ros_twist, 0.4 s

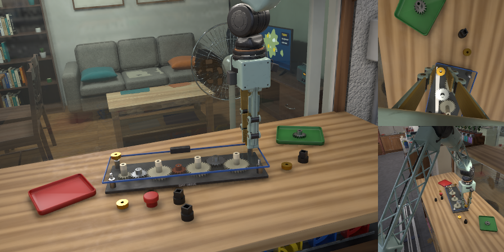R 664 391 71, 0 0 -100, -99 10 0, 37. Base. Camera -227 786 495, 91 -22 -36, -26 -96 -7

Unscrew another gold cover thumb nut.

twist: {linear: {x: 0.001, y: 0.000, z: 0.000}, angular: {x: 0.00, y: 0.00, z: 0.00}}
gripper: {position: 0.000}
cmd_vel: {linear: {x: 0.000, y: 0.000}, angular: {z: 0.000}}
